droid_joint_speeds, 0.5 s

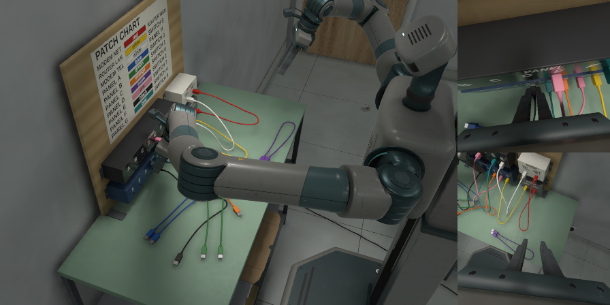R joints 100 74 -71 135 -83 93 -133, 469 -347 260, 36 10 -93, 25 -97 0, 34. L joints 99 23 -110 88 -103 64 -110, 753 103 72, 39 -1 -92, -1 -100 1, 14. Torso joints 631. Base. Camera 211 977 1054, 24 -70 -67, -94 -34 2

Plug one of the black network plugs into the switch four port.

[0.00, 0.00, 0.00, 0.00, 0.00, 0.00, 0.00, 0.74, 0.00, 0.00, 0.00, 0.00, 0.00, 0.00, 0.00, 1.00, 0.000, 0.000, 0.000, 0.000]
